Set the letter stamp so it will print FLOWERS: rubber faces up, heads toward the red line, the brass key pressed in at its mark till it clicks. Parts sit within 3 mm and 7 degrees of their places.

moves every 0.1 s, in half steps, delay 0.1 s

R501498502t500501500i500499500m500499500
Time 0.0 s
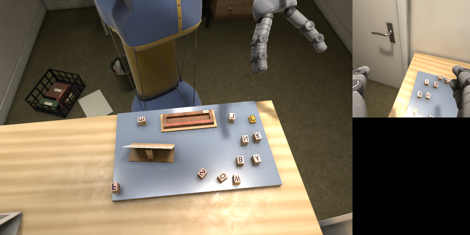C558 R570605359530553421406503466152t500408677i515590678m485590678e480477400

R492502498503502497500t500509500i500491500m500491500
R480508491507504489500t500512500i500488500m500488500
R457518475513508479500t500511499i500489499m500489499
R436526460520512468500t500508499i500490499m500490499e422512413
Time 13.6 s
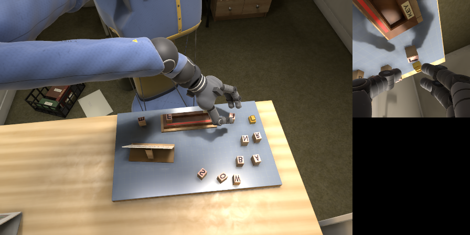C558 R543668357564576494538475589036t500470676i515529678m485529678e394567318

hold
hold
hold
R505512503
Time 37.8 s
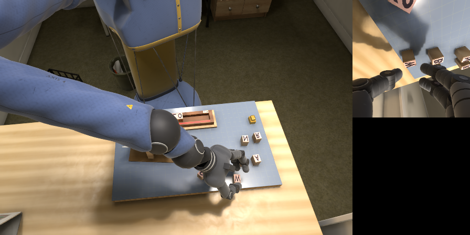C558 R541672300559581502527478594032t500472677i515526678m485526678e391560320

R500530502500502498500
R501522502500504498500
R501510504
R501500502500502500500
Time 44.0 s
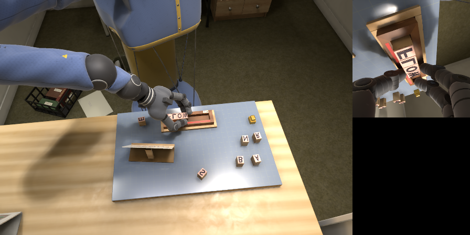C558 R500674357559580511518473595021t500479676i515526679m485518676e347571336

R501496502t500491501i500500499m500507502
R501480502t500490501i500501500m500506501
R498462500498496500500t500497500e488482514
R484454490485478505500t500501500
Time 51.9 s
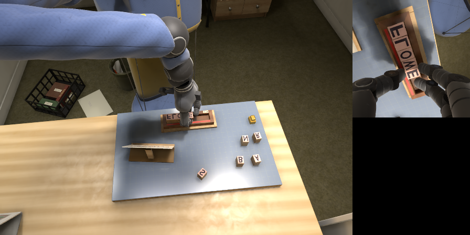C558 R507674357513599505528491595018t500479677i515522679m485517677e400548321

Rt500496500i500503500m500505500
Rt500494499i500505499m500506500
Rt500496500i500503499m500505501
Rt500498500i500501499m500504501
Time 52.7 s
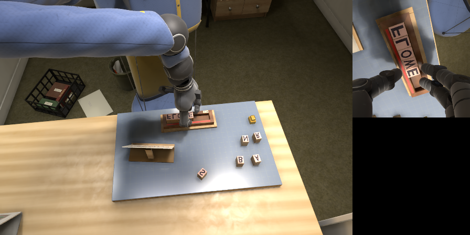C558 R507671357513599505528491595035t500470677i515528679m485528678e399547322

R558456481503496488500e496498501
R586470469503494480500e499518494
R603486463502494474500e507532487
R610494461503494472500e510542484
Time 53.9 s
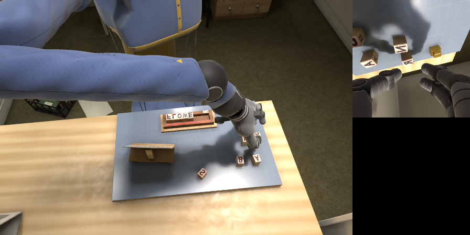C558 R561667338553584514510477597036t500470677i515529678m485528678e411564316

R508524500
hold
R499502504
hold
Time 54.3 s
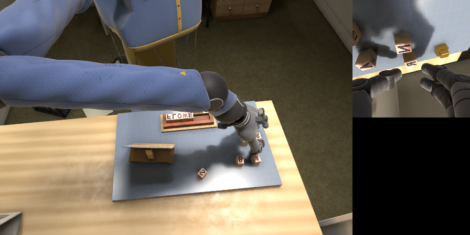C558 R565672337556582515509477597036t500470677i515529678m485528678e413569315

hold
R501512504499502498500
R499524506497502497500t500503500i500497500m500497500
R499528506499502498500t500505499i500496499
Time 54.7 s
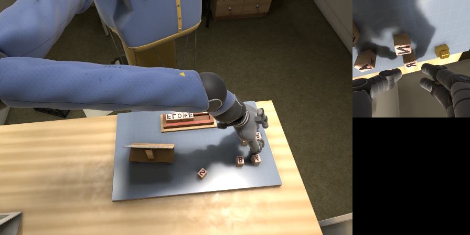C558 R565674337557581514509477597036t500470677i515529678m485528678e413569315

R500522502500504498500t500503500i500496500
Rt500505500i500495500m500495500
Rt500504500i500495500
Rt500505500i500495500m500495500
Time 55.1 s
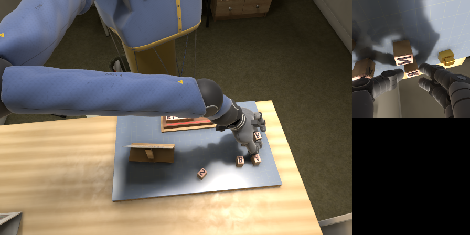C558 R565678337558581513511477597025t500476677i515523678m485524678e412573314

Rt500504500i500495500m500495500
Rt500504499i500496499m500497499
Rt500512495i500490496m500492497
Rt500519492i500484494m500488495
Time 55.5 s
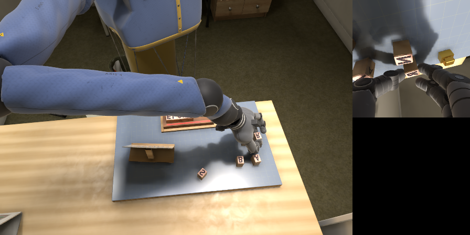C558 R565678337558581513511477597019t500479677i515521679m485519677e412573314

R501496502t500515493i500486494m500491496
R501484504t500513495i500483494m500494498
R499466504t500510496i500483494m500499500
R488442507498498501500t500509497i500482494m500501501e482466506
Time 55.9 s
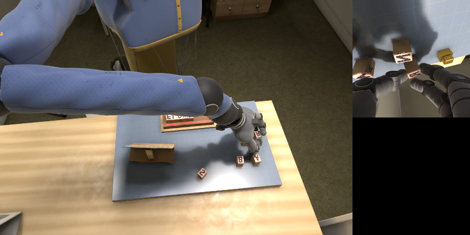C558 R565676337558581513511477597010t500483675i515523679m485508673e412573314

R470428515498496501500t500509497e462452512
R442430529498498500500t500508497i500483494e437462516
R413446539500502500500t500508497i500486495m500502501e407474521
R395460545502504500500t500507498i500487496
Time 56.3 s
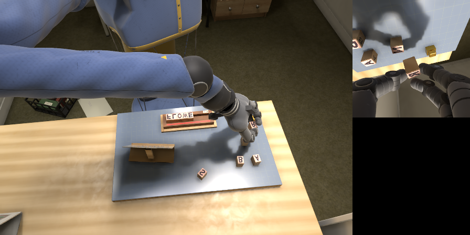C558 R556663341558581512510479597011t500482675i515522679m485509674e404565316

R390476548504506501500i500486495m500502501
R392488548503506503500t500507498m500502501
R392498548503504503500t500506498e391510534
R394504547504504501500i500489497m500502501e390516539
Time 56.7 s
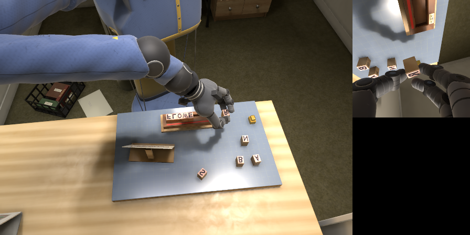C558 R533658350558581510514477596013t500481676i515522678m485512675e381563322

R401514542t500506498e394524540
R428528534501502502500t500505498
R456540522501502502500m500501500
R481540510t500504498m500502500
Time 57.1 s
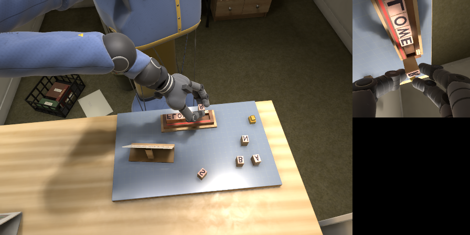C558 R514662357559580510517476596014t500481676i515522679m485513676e362567329

R495532505
R501514502t500506498m500501500
Rt500508498i500488496m500499500
Rt500509497i500487495m500497499
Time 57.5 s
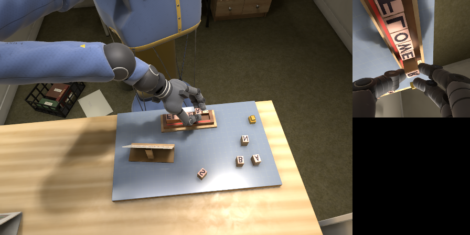C558 R513668358558581510517476595015t500480676i515521679m485514676e360572329

hold
R500498502i500487496m500498500
R498502501i500489496
R497504503502502499500t500507497m500501500
R495506503503502497500t500507498m500501500
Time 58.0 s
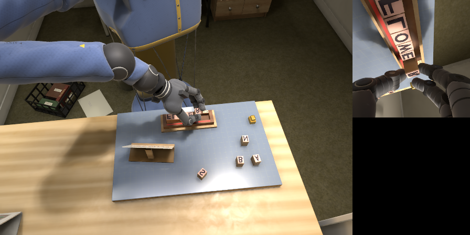C558 R512668358558581510517476596013t500481676i515521679m485512676e359572329

R495506503503502497500t500506499i500490497m500502501
R495506503t500506498i500488496
R497508503i500489496
R499508504t500505498i500490497m500501500
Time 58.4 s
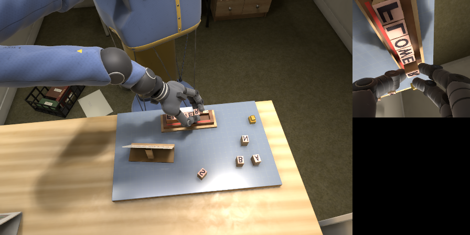C558 R511670358560579511518473595014t500480677i515521679m485513676e357574330

R500508502i500491497m500501500
R500508502t500504499
R500508502m500501500
R498504501t500505498i500490497
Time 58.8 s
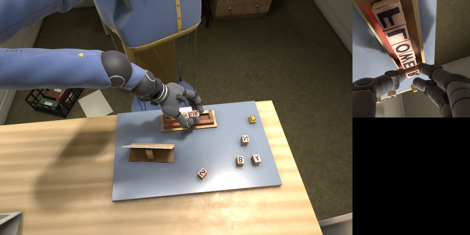C558 R511672358560579511518473595015t500480677i515521679m485514676e357576330

R495502503
R497504503
R499506504
Rt500506498i500489496m500499500e493500502
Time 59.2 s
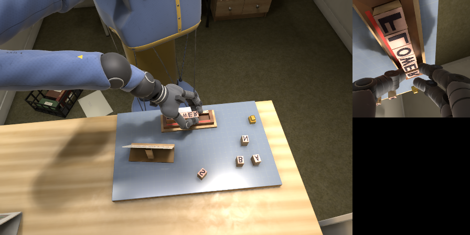C558 R511673358560579511518473595016t500480676i515521679m485515676e356577330

hold
Rt500507498
hold
Rt500505499i500492498
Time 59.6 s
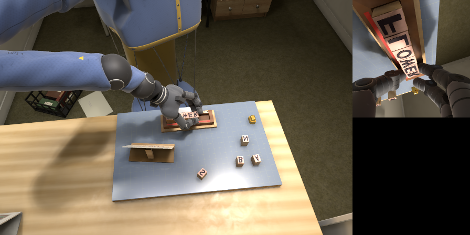C558 R510674358560579511518473595015t500480677i515522679m485514676e356577330

R500498502t500501499i500497499
Rt500499500i500501500m500501500
Rt500497500i500502500m500503500
Rt500496500i500503499m500504500
Rt500495500i500504499m500505500
Rt500494500m500507501
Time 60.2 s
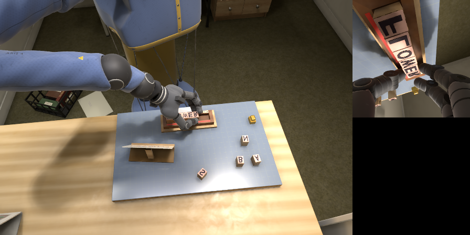C558 R510674358560579511518473595020t500478676i515524678m485517676e356577330

Rt500494500i500501500m500506501
R501496502t500491501i500502500m500508501
R501482502t500491501m500506501
R502466500498498500500m500505501
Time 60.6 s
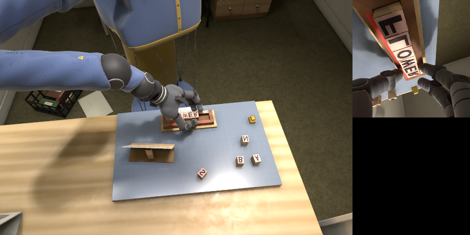C558 R510674358560580511518473595033t500471676i515527678m485525677e356576330

R502454490482484500500t500500501
R504450476463466499500t500502500
R505458462447450500500t500503500e503464505
R505468454436440501500e505466503
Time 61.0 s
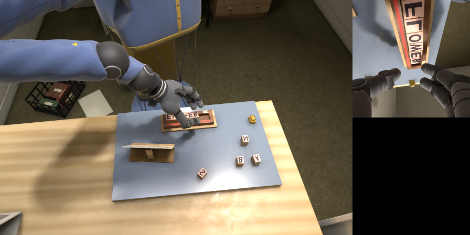C558 R511665354559580507501491600037t500469677i515528678m485528678e356572331

R506474450429434504500e510472500
R506478450428432507500e511476498
R506480450429432512500e519474496
R506484450431430514500e521474497
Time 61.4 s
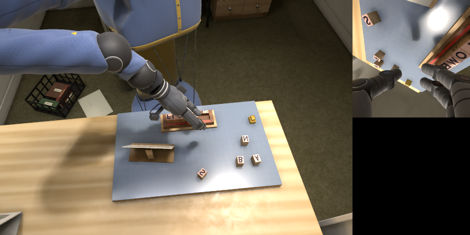C558 R511660343556582494455537581036t500470677i515528678m485528678e358565331

R506484448434430517500e519474496
R506488450435430521500e520476494
R506490450435430523500e526476494
R506492450436430526500e528476494
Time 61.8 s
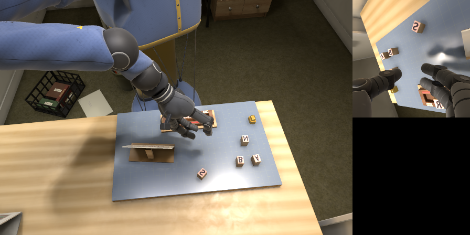C558 R513658331552584483420555524036t500470677i515528678m485528678e364559330

R506494450437430530500e532474493
R504498448439430533500e534474494
R506504450442430535500
R506508448445430540500
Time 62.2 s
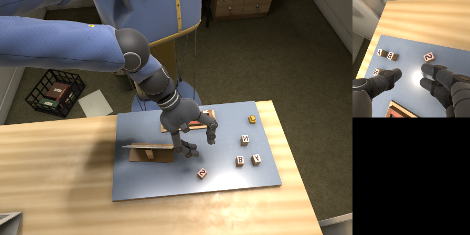C558 R513658319546584471415532459036t500470677i515528678m485528678e371553328

R506518450449430541500
R507528454453436540500e546490486
R504540466463450532500e543500486
R503548478476466523500e534512486
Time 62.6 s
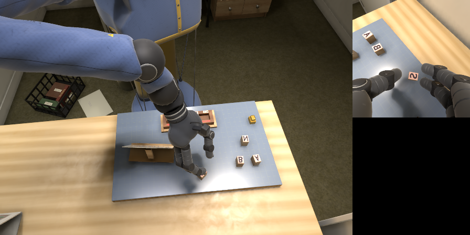C558 R514663308538584462443489418036t500470677i515528678m485528678e381549326

R500544490487484511500
R500532498
R500516502498500500500
hold
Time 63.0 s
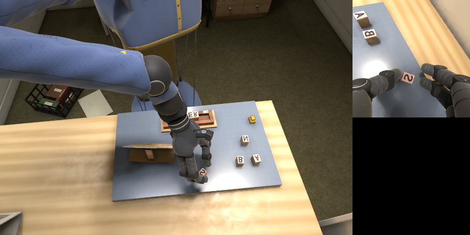C558 R514671306536584460454479414036t500470677i515528678m485528678e386551324

hold
hold
R507506506500502500500
R510516509500504500500
R508520508
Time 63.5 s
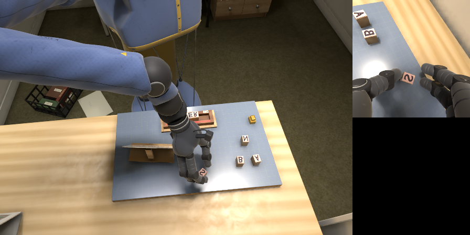C558 R515672306536584459454478414036t500470677i515528678m485528678e387552323

R503518505t500505500i500496500m500496500
R501508502t500508500i500493500m500493500
Rt500506498i500495499m500495499
Rt500503500i500497500m500497500
